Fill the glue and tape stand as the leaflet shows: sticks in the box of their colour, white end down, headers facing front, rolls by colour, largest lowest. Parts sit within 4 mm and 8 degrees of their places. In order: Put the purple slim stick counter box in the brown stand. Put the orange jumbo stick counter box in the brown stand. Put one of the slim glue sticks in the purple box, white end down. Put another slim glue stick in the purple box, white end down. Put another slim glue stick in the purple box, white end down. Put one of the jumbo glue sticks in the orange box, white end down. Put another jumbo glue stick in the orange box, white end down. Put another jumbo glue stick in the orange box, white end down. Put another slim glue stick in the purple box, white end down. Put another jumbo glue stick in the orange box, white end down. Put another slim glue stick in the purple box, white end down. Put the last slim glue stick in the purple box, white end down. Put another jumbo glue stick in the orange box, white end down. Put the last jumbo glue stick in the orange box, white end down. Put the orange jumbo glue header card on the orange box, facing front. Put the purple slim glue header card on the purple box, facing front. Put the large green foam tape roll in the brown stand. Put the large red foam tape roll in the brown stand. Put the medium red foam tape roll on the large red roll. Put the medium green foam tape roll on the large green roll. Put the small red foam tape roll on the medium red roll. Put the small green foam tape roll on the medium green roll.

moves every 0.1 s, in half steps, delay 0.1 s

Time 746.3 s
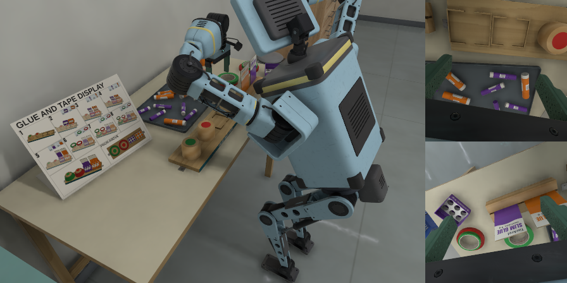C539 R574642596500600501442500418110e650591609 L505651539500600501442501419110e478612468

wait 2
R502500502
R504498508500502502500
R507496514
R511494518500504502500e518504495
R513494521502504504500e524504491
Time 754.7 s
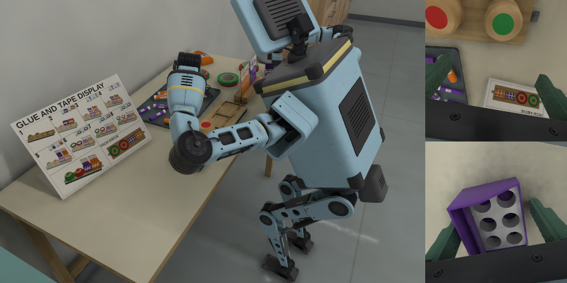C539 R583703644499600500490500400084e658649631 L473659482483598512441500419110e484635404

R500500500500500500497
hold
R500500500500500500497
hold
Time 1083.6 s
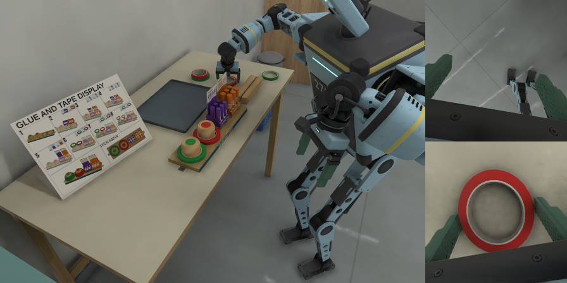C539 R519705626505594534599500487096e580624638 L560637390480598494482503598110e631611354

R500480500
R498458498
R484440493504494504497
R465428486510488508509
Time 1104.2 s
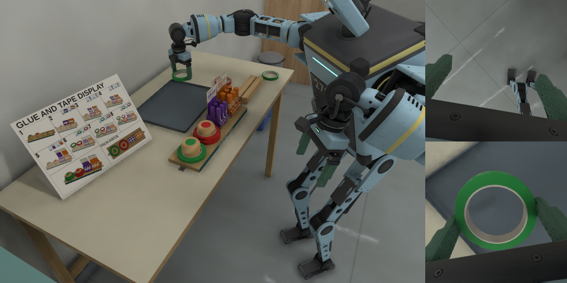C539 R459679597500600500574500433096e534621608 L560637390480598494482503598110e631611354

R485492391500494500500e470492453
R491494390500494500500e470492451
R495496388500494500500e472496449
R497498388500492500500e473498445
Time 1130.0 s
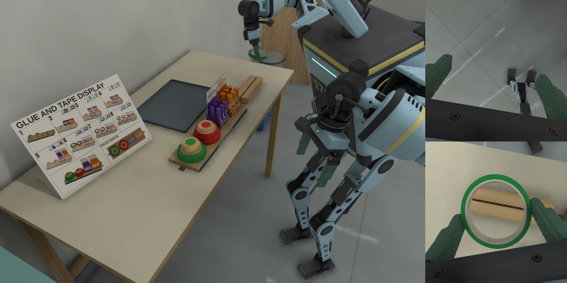C539 R551654599523597501490504401086e605602638 L560637390480598494482503598110e631612354

R441470403496532504500
R441478403496534504500
R441488405496534504500
R439494403496534504500e358600453
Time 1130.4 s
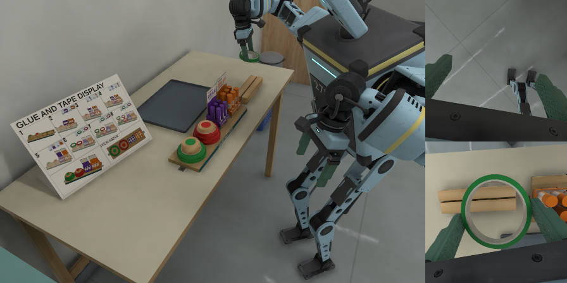C539 R539648578520598495466502406086e580611638 L560637390480598494482503598110e631612354

R439498401496534502500e369588438
R439500399496534502500e387552429
R441502401498534502500e409518434
R441502401496534502500e425494437
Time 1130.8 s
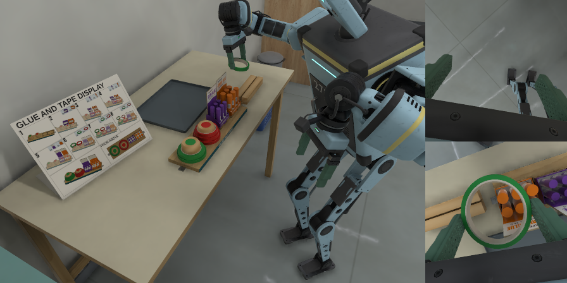C539 R525647557517598488444499417086e552629625 L560637390480598494482503598110e631612354

R439504401496532502500e435484441
R439506403496532502500e439488437
R439510403494534500500
R441516403494534500500
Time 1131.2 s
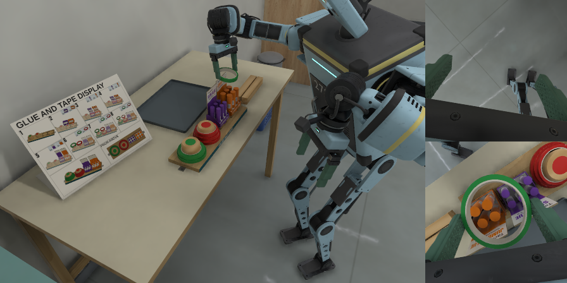C539 R512648535512598482425497434086e536627610 L560638390480598494482503598110e631612354

R441518405494534500500
R441522405494534498500
R442528407492532498500
R442534407492532498500
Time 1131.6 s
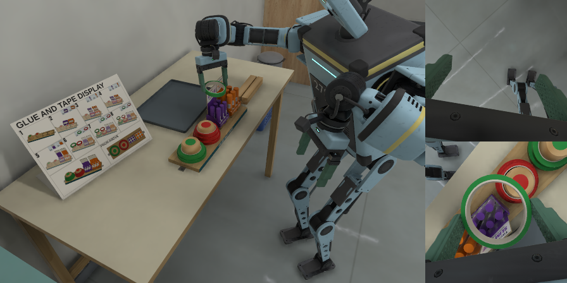C539 R499651514509597475411497455086e525629593 L560637390480598494482503598110e631612354

R442536407492532498500
R444540409492532498500
R444544411492532496500
R446550414494530496500
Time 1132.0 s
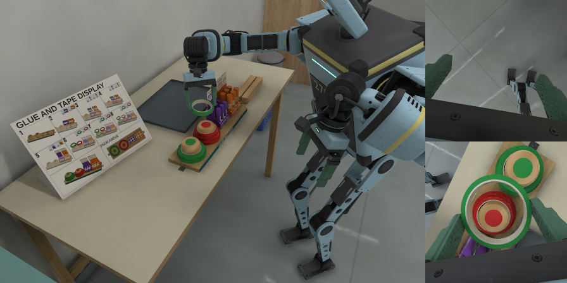C539 R486659494504595469402497478086e519632576 L560637390480598494482503598110e631612354

R450558422494528496500
R463572444494520498500
R479584471496510500500
R490574490496504500500
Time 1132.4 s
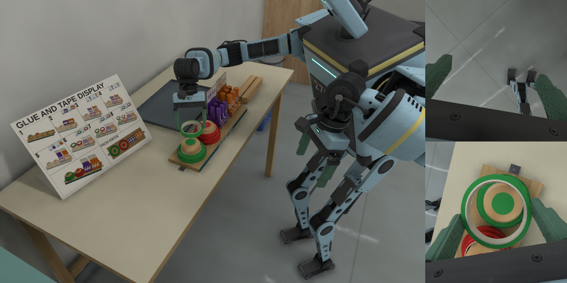C539 R477672479502594465400500495086e518637561 L560637390480598494482503598110e631612354

R496554500498502500500
R500528502
hold
hold
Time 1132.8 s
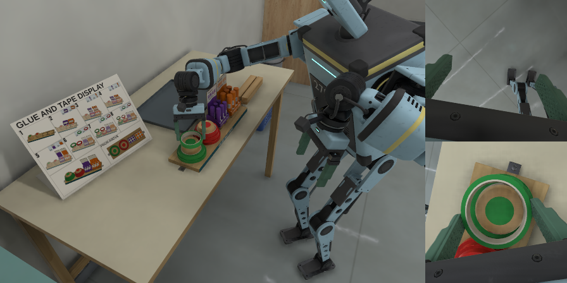C539 R476682478501593464400500497086e519643560 L560637390480598494482503598110e631612354

hold
R498504500498500500500
R496508500
R498510500498500500500
R500510500
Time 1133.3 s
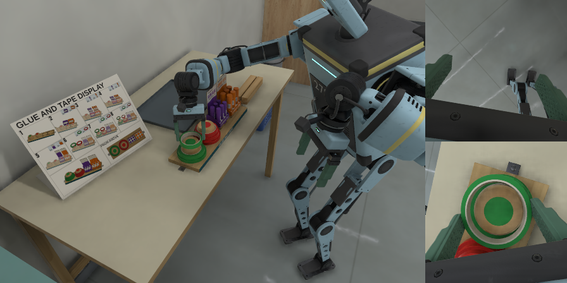C539 R476683478501593463400500497086e519644560 L560637390480598494482503598110e631612354

R500510500
R500510500
R500508500
R500508500
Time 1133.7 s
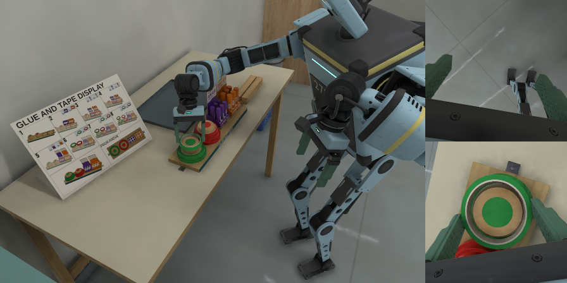C539 R476685478501593463400499497086e520645560 L560637390480598494482503598110e631612354

R502508500
R502510500
R502512500
R502512500
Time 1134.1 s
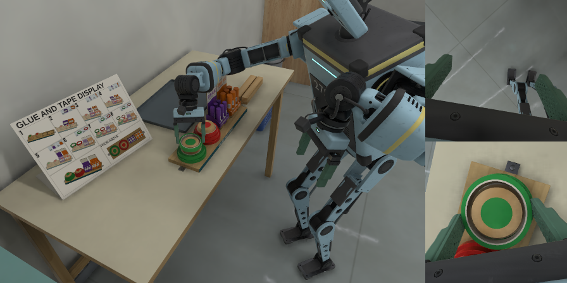C539 R476686478500593462400499497086e520646560 L560637390480598494482503598110e631612354

hold
hold
R502500500500500500497
R500500500500500500505
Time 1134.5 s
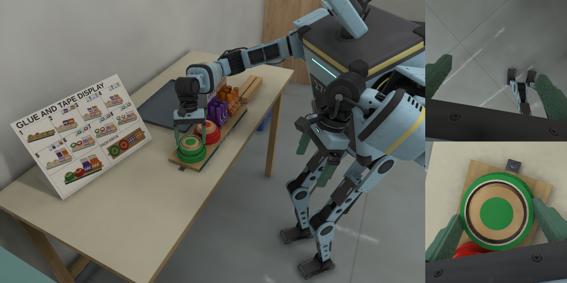C539 R476688478501593463400499497089e520646560 L560637390480598494482503598110e631612354

hold
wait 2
R500508500
R500516500
R500518500
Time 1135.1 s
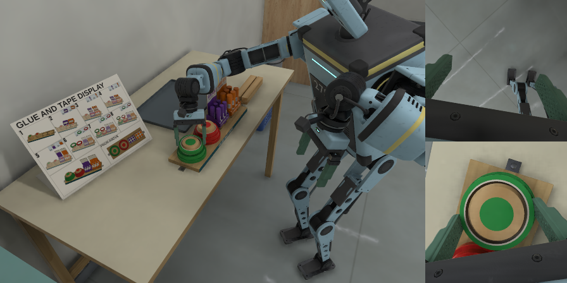C539 R476689478501593463400499497090e520647560 L560637390480598494482503598110e631612354

R502514500500500500512
hold
hold
hold
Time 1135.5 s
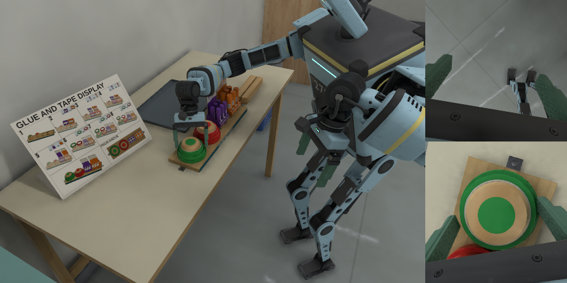C539 R476691478501593463400499497102e521648560 L560637390480598494482503598110e631612354

hold
hold
R498480500
R500458502
R505438514502498502500e493466516
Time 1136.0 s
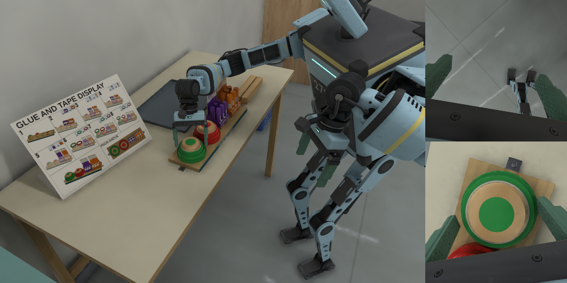C539 R476688478501593463400499497102e520648560 L560637390480598494482503598110e631612354

R513430531504494504500
R525432557506490508500
R536448580511488512500
R538452590511486512500
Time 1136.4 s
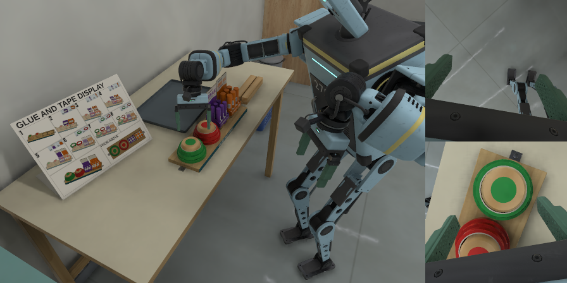C539 R480674488498594466401495491102e519641568 L560638390480598494482503598110e631612354

R538452590511486512500
R540450588512486509500
R540450588514484509500e519464571
R538450590514484509500
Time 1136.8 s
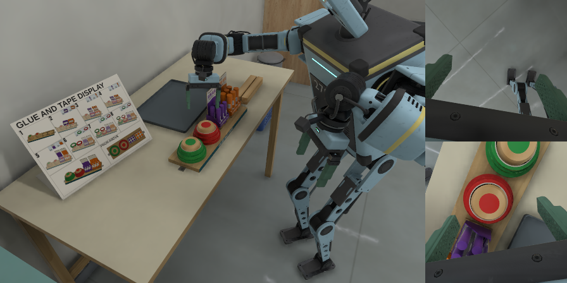C539 R489663507492596474403487480102e523636585 L560637390480598494482503598110e631612354

R540452590512486509500
R540450590512486509500
R540450590514484509508
R540450588514484507500
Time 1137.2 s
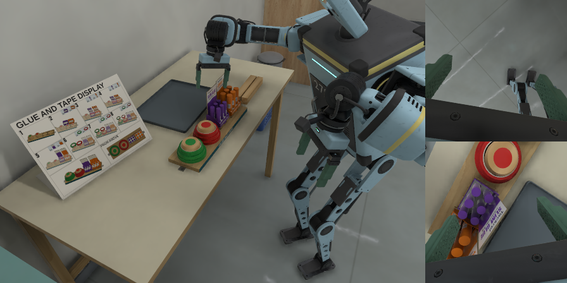C539 R498653527487598483407481468102e529629601 L560637390480598494482503598110e631612354

R540450588514486507500
R536454584514486507500
R532460575512488505500
R525468557508490504500
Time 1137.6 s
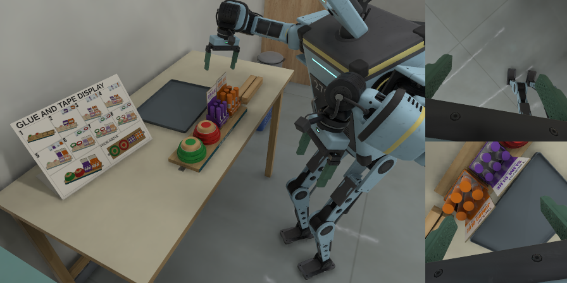C539 R507643546481598491412479456110e539623614 L560637390480598494482503598110e631612354

R518478537506494502500
R509490518504496502500
R502498506
hold
